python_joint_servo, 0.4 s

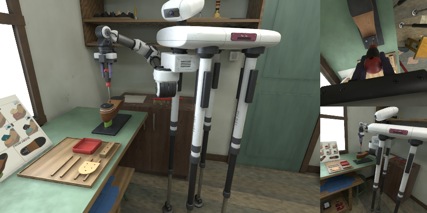R joints 97 112 -57 118 -54 106 154, 533 -165 333, 0 0 -100, -86 51 0, 31. Torso joints 656. Base. Camera 567 874 521, -30 -89 -35, -95 31 2
arm.servo_j([1.687, 1.958, -0.995, 2.059, -0.936, 1.843, 2.682])
arm.gripper.move(0.031)
torso.move(0.656)
base.move(0.000, 0.000, 0.000)

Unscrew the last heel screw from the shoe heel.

arm.servo_j([1.688, 1.934, -1.007, 2.085, -0.950, 1.831, 2.657])
arm.gripper.move(0.022)
